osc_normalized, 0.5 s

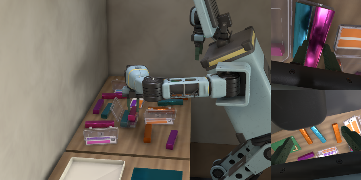R 259 -149 323, 0 0 -100, 0 100 0, 110. L 554 115 72, -2 9 -100, -99 -17 1, 34. Base. Camera -27 1970 950, 27 -89 -37, -96 -29 0

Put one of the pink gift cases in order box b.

[0.000, 0.000, 0.000, 0.000, 0.000, 0.000, -1.00, -0.001, -0.008, -0.095, -0.106, -0.013, 0.001, 0.43, 0.000, 0.000, 0.000]
